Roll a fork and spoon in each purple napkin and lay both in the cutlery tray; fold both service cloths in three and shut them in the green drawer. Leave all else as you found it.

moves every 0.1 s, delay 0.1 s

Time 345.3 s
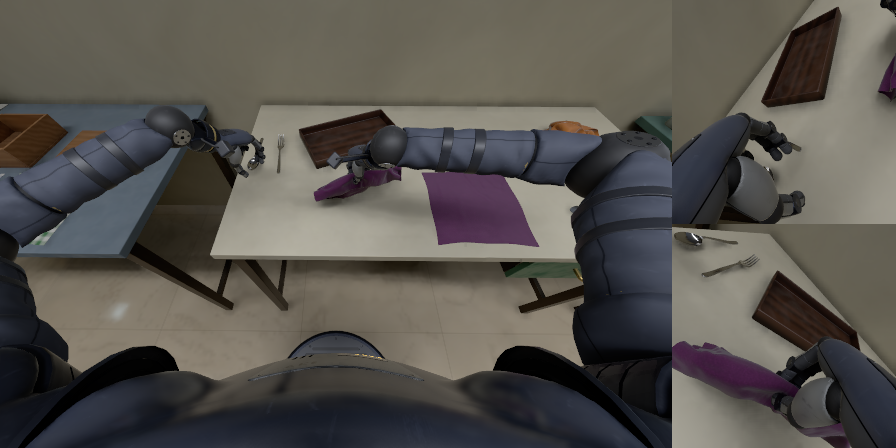C557 R516613364499600503474497597000t516543623i524554626m505553624r490543556l478542551e599553312 L443607372504600508450509414043t515482624i523424625m506424625r490460566l478461559e378563286 E500557

B510500500
B510500500
B510500500
B509500500
B508500500
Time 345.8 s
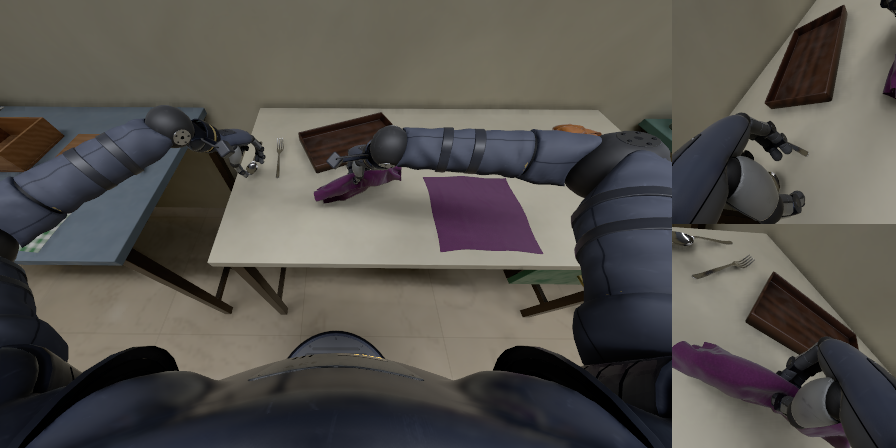C557 R516613364499600503474497597000t516543623i524554626m505553624r490543556l478542551e599553311 L443607372504600508450509414043t515482624i523424625m506424625r490460566l478461559e378563286 E500557

B508500500
B507500500
B505500500
B504500500
hold
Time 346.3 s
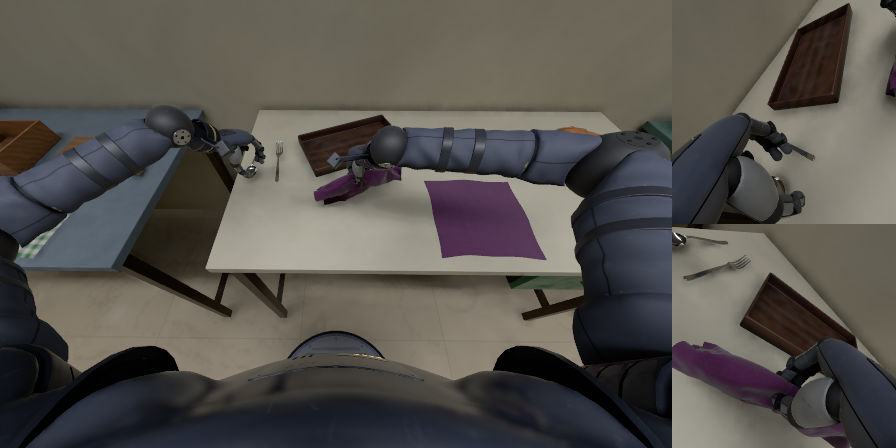C557 R516614364499600503474497597000t516543623i524554626m505553624r490543556l478542551e599553311 L443607372504600508450509414043t515482624i523424625m506424625r490460566l478461559e378563286 E500557

hold
B501500500
B502500500
B504500500
B505500500
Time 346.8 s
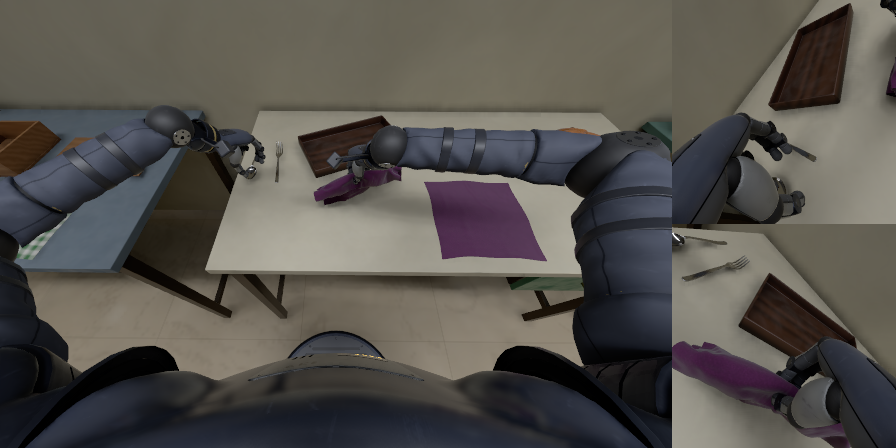C557 R516613365499600503474497597000t516543623i524554626m505553624r490543556l478542551e599553312 L443607372504600508450509414043t515482624i523424625m506424625r490460566l478461559e378563286 E500557

B506500500
B507500500
B509500500
B510500500
B510500500
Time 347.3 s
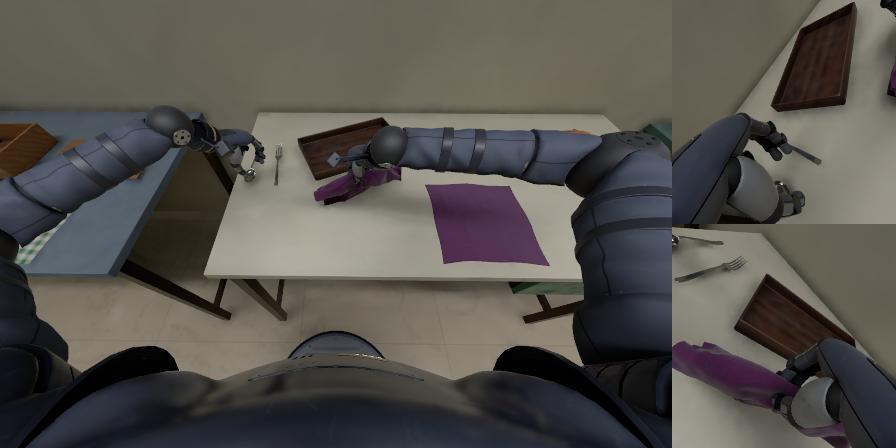C557 R516613365499600503474497597000t516543623i524554626m505553624r490543556l478542551e599553312 L443607372504600508450509414043t515482624i523424625m506424625r490460566l478461559e378563286 E500557

B510500500
B510500500
B509500500
B509500500
B509500500
